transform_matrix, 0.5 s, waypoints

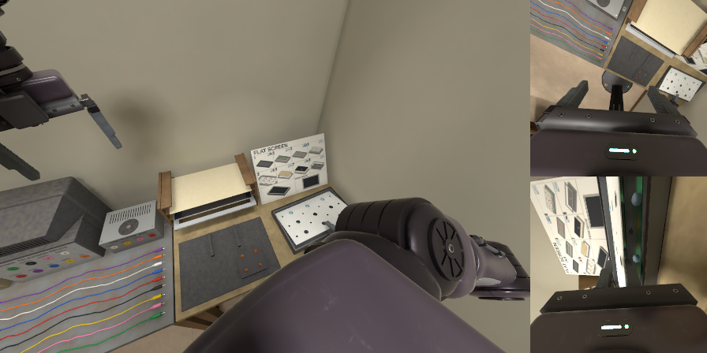R 197 -530 55, 89 -29 -36, -34 11 -93, 22. L 511 25 604, 0 0 -100, 0 -100 0, 110. Base. Head -43 47. Camera 111 -57 805, 50 -46 -73, -68 -73 0
right matrix: -0.309 -0.338 0.889 0.197 -0.951 0.110 -0.289 -0.530 0.000 -0.935 -0.356 0.055; gripper: 0.022
left matrix: 1.000 0.000 -0.001 0.511 0.000 -1.000 0.002 0.025 -0.001 -0.002 -1.000 0.604; gripper: 0.110
base: 0.000 0.000 0.000
head: -0.748 0.821

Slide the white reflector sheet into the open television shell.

right matrix: -0.302 -0.621 0.723 0.195 -0.953 0.201 -0.227 -0.529 -0.004 -0.757 -0.653 0.052
left matrix: 1.000 0.000 -0.001 0.512 0.000 -1.000 0.001 0.024 -0.001 -0.001 -1.000 0.603
head: -0.746 0.821
